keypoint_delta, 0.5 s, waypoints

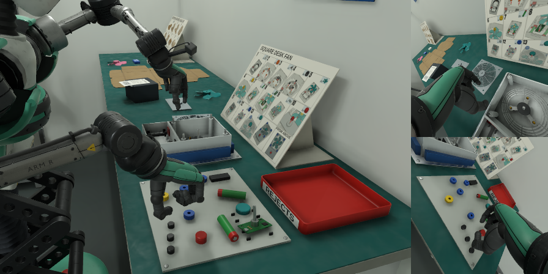R -45 383 494, 7 100 -6, 71 -1 70, 12, tips 17 28 106, 18 67 107, 7 43 74, -10 40 66, -22 39 60. L -70 317 951, 14 99 -4, -27 0 -96, 28, tips 15 -17 124, 15 -76 125, 7 -44 74, -10 -40 66, -21 -39 60. Base. Camera 433, 1 42 91, 100 -2 0

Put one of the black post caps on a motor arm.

R482535487522496483511497480t500500500i500500500m500500500r500500500l500500500 L443472599476496479530496455t500500500i500500500m500500499r500500500l500500500 B500500500
